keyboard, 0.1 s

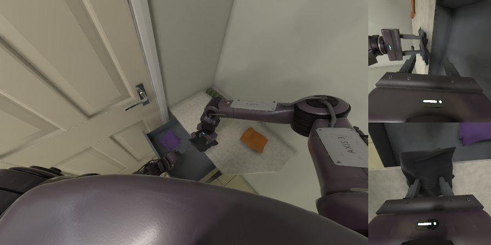R 120 672 311, 0 100 0, -59 0 81, 50. L 10 668 229, 76 34 56, -28 94 -20, 70. Base. Head 9 57. Camera 1487, 0 84 54, 100 0 0

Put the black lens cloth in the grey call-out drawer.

R> d3 w2 q1
